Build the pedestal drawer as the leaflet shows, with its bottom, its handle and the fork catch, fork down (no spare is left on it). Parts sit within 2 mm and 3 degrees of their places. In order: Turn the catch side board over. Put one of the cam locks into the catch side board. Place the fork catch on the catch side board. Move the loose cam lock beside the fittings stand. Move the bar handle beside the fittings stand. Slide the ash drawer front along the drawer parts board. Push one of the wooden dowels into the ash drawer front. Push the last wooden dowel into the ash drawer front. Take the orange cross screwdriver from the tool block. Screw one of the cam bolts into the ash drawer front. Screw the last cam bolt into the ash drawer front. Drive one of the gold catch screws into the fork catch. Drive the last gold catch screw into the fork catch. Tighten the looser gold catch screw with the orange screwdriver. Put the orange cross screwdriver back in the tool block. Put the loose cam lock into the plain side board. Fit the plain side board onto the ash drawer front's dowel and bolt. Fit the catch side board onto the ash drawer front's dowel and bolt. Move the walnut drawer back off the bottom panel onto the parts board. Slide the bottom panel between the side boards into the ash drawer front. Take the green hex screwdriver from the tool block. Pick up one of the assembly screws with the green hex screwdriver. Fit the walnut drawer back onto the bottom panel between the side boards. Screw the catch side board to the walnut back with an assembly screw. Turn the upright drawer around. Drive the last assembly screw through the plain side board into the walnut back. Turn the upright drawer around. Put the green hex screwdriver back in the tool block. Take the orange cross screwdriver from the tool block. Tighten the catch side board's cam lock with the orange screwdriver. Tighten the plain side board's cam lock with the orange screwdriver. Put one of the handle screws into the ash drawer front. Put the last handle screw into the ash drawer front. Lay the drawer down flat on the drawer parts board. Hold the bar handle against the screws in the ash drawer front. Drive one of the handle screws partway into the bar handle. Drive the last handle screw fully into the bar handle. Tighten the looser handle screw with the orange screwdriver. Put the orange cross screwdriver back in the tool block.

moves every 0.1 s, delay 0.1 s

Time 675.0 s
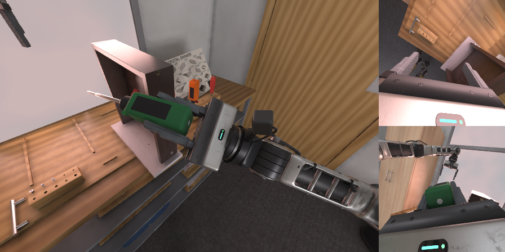C542 R486534298409464518535450579042e604578269 L393523337497600502538500593110e400497273

L500500499 B500500580
B500500582
B500500582
B500500582
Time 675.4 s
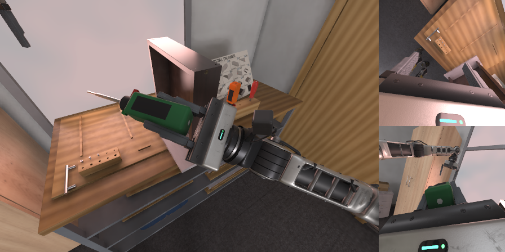C542 R486534298409464518535450579042e602578272 L393523337497600502538500593110e398497270

B500500581
B500500580
B500500578
B500500575
